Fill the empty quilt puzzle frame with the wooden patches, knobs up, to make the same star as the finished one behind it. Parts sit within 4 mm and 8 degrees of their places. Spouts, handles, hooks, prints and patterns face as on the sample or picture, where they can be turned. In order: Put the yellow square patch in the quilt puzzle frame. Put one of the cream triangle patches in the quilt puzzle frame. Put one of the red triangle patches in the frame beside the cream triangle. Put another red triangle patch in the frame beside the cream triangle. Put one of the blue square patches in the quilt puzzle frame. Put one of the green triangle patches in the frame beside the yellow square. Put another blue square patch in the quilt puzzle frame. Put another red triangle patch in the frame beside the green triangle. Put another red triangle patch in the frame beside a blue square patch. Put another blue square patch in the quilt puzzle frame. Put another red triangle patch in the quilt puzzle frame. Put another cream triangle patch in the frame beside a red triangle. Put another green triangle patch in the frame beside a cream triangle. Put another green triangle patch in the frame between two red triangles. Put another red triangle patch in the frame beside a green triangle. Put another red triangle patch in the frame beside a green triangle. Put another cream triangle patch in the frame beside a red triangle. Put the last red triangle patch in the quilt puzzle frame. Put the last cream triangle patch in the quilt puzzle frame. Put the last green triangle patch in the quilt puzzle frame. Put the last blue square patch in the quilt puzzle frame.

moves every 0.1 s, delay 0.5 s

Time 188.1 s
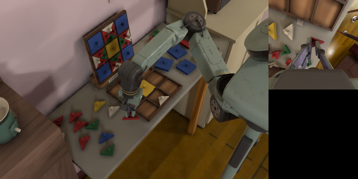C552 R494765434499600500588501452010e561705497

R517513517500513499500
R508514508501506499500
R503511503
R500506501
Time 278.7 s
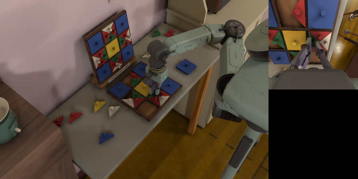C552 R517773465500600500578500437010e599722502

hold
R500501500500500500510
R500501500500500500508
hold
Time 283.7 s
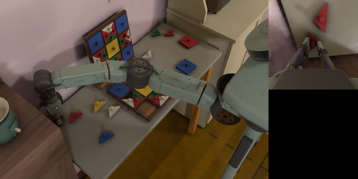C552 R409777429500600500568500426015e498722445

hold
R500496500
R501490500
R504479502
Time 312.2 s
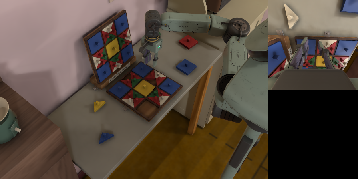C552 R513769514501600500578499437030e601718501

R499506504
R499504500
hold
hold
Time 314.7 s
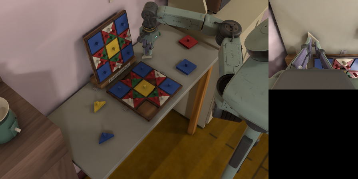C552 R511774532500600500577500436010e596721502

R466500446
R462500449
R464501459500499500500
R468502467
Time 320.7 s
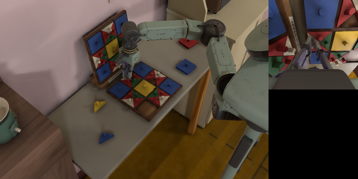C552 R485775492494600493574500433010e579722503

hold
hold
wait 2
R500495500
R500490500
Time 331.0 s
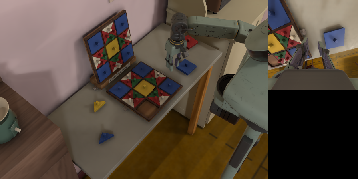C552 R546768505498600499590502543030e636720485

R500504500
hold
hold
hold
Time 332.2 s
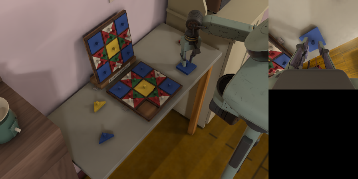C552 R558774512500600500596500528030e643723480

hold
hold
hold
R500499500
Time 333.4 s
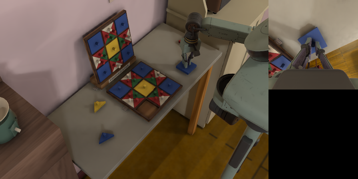C552 R559774512500600500596500528011e643722480

R459500445
R457500444
R457500445499499501500
R458500446499498501500
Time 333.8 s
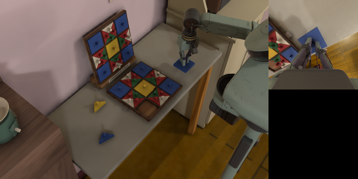C552 R551765502500600501596500529011e637716483

R458500445
R458500445499498500500e435479513
R460500449e435484509
R465502455499499501500e438502509
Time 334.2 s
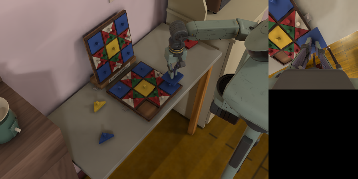C552 R534765480501600501595499530011e620710492

R476509469e455514508
R486515482
R493516492
R497512497
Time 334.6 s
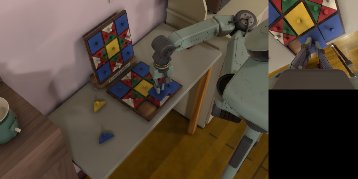C552 R517765457501600501594499533011e594702498

hold
R500502500
hold
hold
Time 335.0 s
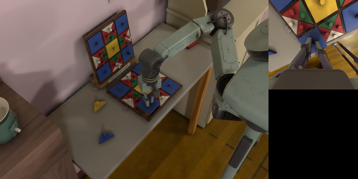C552 R508769446500600500594500533010e580706500

hold
R500501501500501500500
R500502501500503500500
R500504501
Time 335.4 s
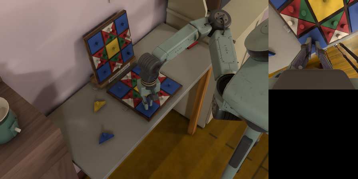C552 R508772446500600500594500533010e580707500

R500504500
R500504500
R500504500
R500504500
R500504500
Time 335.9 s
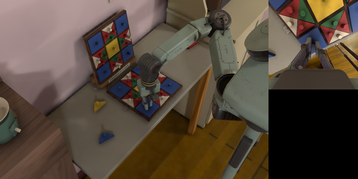C552 R508772446500600500595500531010e580707500

R500503500
hold
hold
R500500500
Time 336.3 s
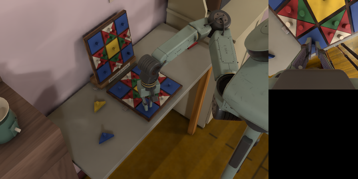C552 R508774446500600500595500531010e580708500

hold
hold
hold
R500500500500500500510
R500500500500500500508
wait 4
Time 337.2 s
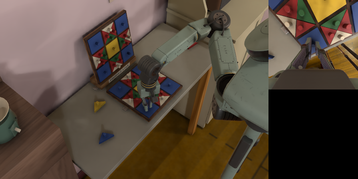C552 R508775446500600500595500531011e580708500

R500498500
R500494500
R500482500
R501471501500500500540
R507461505500500500540
R515456510500500500540
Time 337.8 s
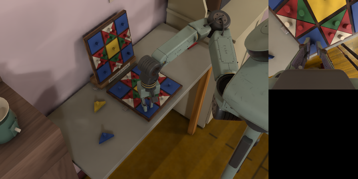C552 R508775446500600500595500531019e580708500

R526452519500500499540
R535452525500500499540
R533457523500500499540
R524465516500500499540
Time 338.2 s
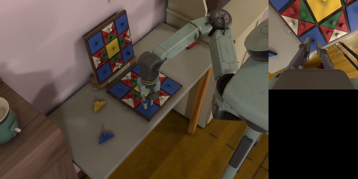C552 R508766446500600500595500531023e583704499

R513476509500500499539
R505488504
hold
R500499500
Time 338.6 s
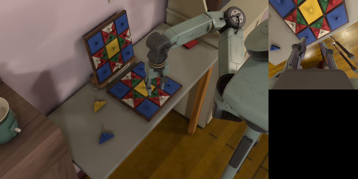C552 R519747454499600500595501531057e599701496

hold
hold
hold
hold
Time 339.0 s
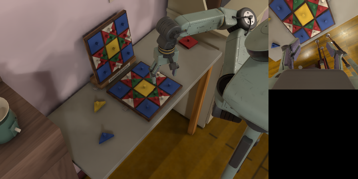C552 R524738457500600500595500531092e602700495

hold
hold
hold
hold
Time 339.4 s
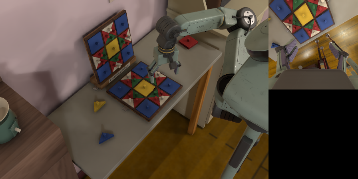C552 R524738457500600500595500531100e602700495

hold
hold
hold
hold
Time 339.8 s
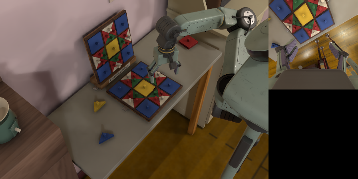C552 R524738457500600500595500531100e602700495

hold
hold
hold
hold
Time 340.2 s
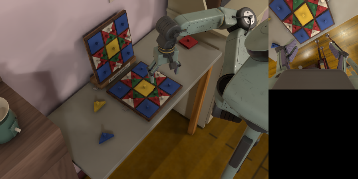C552 R524738457500600500595500531100e602700495

done
